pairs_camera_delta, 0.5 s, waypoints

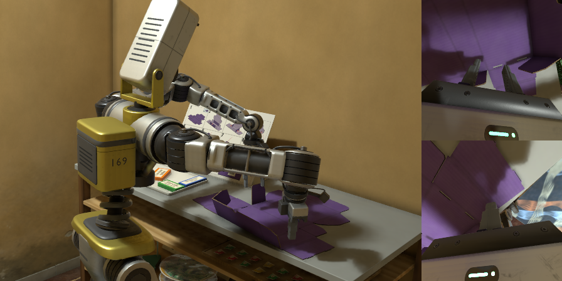R 242 281 1667, -3 93 38, 15 38 -91, 0. L 150 147 1919, 3 99 11, -99 5 -12, 47. Base. Camera 768, 5 -96 -28

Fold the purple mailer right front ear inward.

R: position x=-57 y=+26 z=-28 rotation rx=+1.1 ry=-23.0 rz=-20.5 grip=+1 | L: position x=-19 y=+62 z=-26 rotation rx=-12.3 ry=-28.9 rz=-10.6 grip=+8 | base forward=+0 left=+0 turn_left=+0.0
